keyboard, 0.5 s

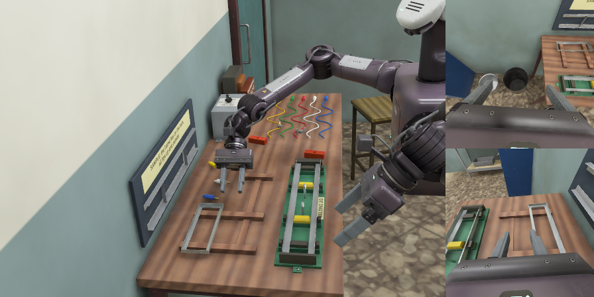R -39 743 1263, -15 59 -80, -98 0 18, 41. L 176 552 784, -67 73 9, 21 8 97, 110. Base. Camera 854, -4 44 90, 100 9 0

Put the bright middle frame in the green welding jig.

R> a70 f14 s16 k1
